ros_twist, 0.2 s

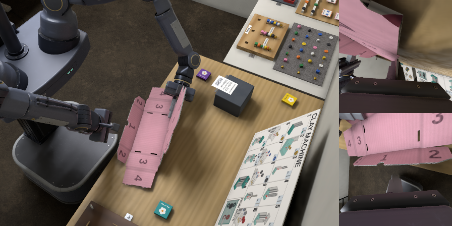R 448 -25 803, 10 46 -88, 37 -84 -39, 0. L 594 143 812, 21 -87 -44, 91 34 -24, 2. Base. Camera 979 -473 1896, -31 47 -83, 84 54 0

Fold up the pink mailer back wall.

right_twist: {linear: {x: 0.028, y: 0.011, z: -0.003}, angular: {x: 0.00, y: 0.00, z: 0.00}}
right_gripper: {position: 0.000}
left_twist: {linear: {x: -0.005, y: -0.005, z: -0.028}, angular: {x: 0.14, y: -0.41, z: 0.01}}
left_gripper: {position: 0.000}
cmd_vel: {linear: {x: 0.000, y: 0.000}, angular: {z: 0.00}}
